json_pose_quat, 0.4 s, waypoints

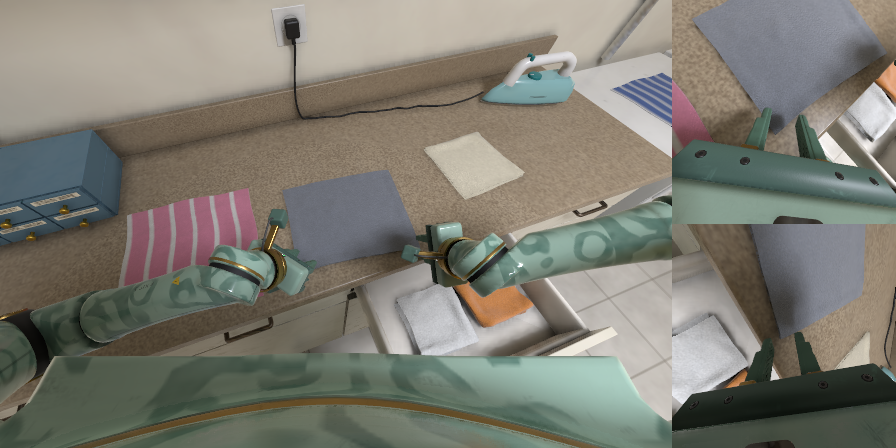R 373 -193 936, 56 11 -82, 81 15 57, 30. L 336 70 949, 48 -32 -82, -55 -83 0, 35. Base. Head 0 58. Camera 105 0 1461, 53 0 -85, 0 -100 0
{"right": {"position": [0.373, -0.193, 0.936], "rotation": [0.187, 0.610, 0.734, 0.231], "gripper": 0.030}, "left": {"position": [0.336, 0.070, 0.949], "rotation": [0.088, 0.913, -0.274, 0.291], "gripper": 0.035}, "base": [0.000, 0.000, 0.000], "head": [-0.001, 1.013]}

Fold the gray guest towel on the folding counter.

{"right": {"position": [0.384, -0.190, 0.943], "rotation": [0.170, 0.612, 0.744, 0.208], "gripper": 0.033}, "left": {"position": [0.347, 0.073, 0.954], "rotation": [0.082, 0.909, -0.318, 0.257], "gripper": 0.038}}
